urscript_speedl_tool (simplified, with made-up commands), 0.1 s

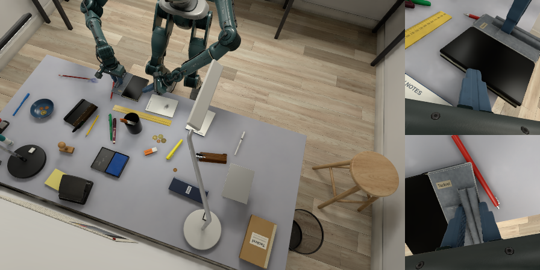R -390 1077 799, 1 100 -1, -94 1 33, 21. L -247 1090 756, -85 51 -12, -13 1 99, 0. Base. Camera 1111, 5 91 42, 100 -5 0

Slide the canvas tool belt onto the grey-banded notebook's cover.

right: speedl(in_tool([0.002, -0.012, -0.005, 0.00, 0.00, 0.00]), a=5)
right: rq_move(213)
left: speedl(in_tool([0.000, 0.000, 0.000, 0.00, 0.00, 0.00]), a=5)
left: rq_move(255)
set_base([0.000, 0.000, 0.00])
